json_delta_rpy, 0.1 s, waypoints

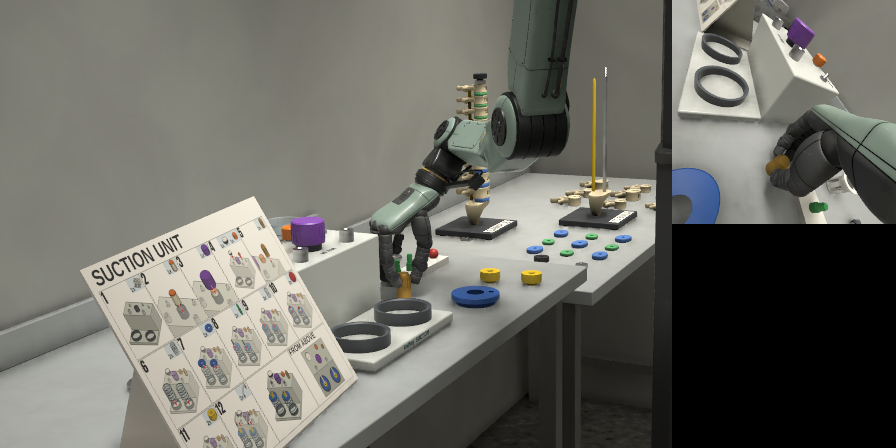R 405 -274 40, 0 0 -100, 77 64 0, 20, tips 19 33 149, 31 71 150, 8 73 150, -13 48 79. Base. Camera -186 1564 568, 35 -91 -22, -93 -35 -4

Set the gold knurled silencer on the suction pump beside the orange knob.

{"arm": {"position": {"x": 0.2, "y": -0.2, "z": 0.0}, "rotation": {"roll": 0.4, "pitch": -0.1, "yaw": -0.4}, "grip": 0.02, "thumb": {"thumb_x": 2.0, "thumb_y": 20.0, "thumb_z": -5.0}, "index": {"index_x": -1.0, "index_y": -6.0, "index_z": -3.0}, "middle": {"middle_x": -1.0, "middle_y": -8.0, "middle_z": -3.0}, "ring": {"ring_x": 0.0, "ring_y": 0.0, "ring_z": -4.0}}, "base": {"forward": -0.1, "left": 0.0, "turn_left": 0.0}}
